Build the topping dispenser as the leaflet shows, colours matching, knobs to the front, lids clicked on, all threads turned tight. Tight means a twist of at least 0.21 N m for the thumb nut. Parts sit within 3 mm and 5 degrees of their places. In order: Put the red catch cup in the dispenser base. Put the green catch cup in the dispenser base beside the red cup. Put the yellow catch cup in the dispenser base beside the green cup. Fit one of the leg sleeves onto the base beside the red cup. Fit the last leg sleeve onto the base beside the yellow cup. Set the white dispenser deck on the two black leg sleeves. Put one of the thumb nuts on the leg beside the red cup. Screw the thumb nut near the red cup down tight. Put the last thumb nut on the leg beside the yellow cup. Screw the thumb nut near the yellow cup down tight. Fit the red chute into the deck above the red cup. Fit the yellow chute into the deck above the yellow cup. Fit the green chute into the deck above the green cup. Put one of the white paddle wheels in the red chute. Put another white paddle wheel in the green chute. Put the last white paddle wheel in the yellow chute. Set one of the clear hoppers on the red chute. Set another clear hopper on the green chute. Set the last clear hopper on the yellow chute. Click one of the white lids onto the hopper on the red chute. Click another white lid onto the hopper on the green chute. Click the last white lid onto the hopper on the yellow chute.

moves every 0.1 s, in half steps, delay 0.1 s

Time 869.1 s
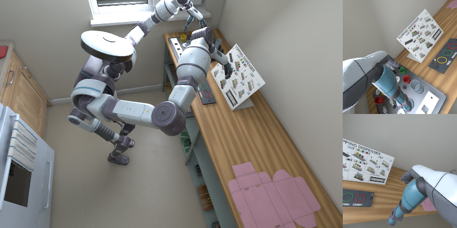C556 R575695460500600500599500484119t521486652i530630654m506630655e508667359 L558720602500600500401500516119t521513652i530370654m506370654e453741628

hold
R500496500 L500498500
R500488500e512514504 L500488500e502492499
R498476501e517520506 L498476501e502480499
R500466500e516510509 L500466500e500470500
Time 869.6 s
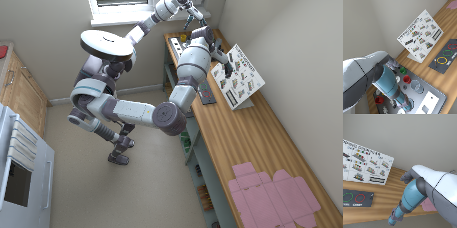C556 R575693460500600500599500483119t521486652i530630654m506630655e508668359 L558718602500600500401500517119t521513652i530370654m506370654e453740628

R499456498e513500510 L500458500e500462500
R498446501499500498500e511490513 L498446501499500498500e501450502
R498450501e509486512 L498448501e498452501
R498452501e504478511 L498452501e498454501
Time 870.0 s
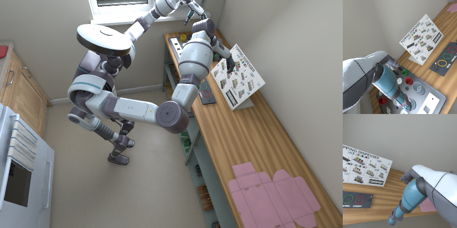C556 R575683460500600500599500483119t521486652i530630654m506630655e511669362 L557708602500600499401500517119t521513652i530370654m506370654e453732628

R498454501e502476510 L500454500e498456501
R500460500e501476508 L500460500e498460501
R500462500e500476506 L500462500e497462499
R498458501e498472507 L500458500e496458500
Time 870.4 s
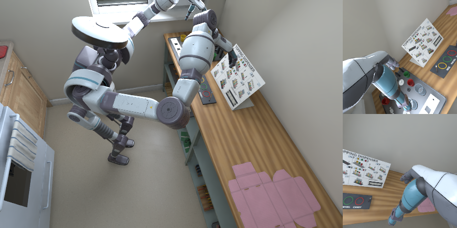C556 R575673460500600500599500483119t521486652i530630654m506630655e512664364 L557698602500600499401500517119t521513652i530370654m506370654e453722628

R498452501499500498500e497466508 L498452501e496454500
R498448501e495464510 L497448499501500497500e494450500
R498448501e495464508 L497448499e494450500
R498452501e493464509 L498452501e494450500
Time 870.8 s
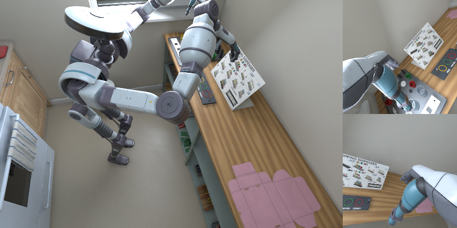C556 R574662460501600500599499484119t521486652i530630654m506630655e511657365 L557688602501600500401501517119t521513652i530370654m506370654e452712628

R500454500e490466508 L501456502e494450500
R500454500e488464509 L500456500e492450501
R498454501e488464509 L500456500e490448502
R498462501499500498500e486468508 L498460501e490454502
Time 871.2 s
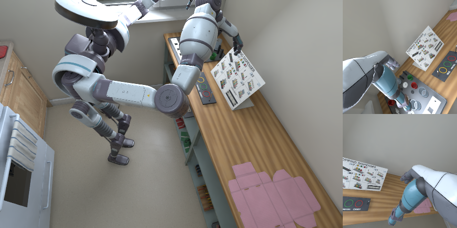C556 R574652460501600500599499484119t521486652i530630654m506630655e510649367 L557678602501600500401501517119t521513652i530370654m506370654e451701628

R498462501e485470510 L498460501e489454500
R500460500e482470514 L500458500e487448501
R502460499e479470517 L500460500e482442503
R504470499501500502500e476478516 L502468499e480444504
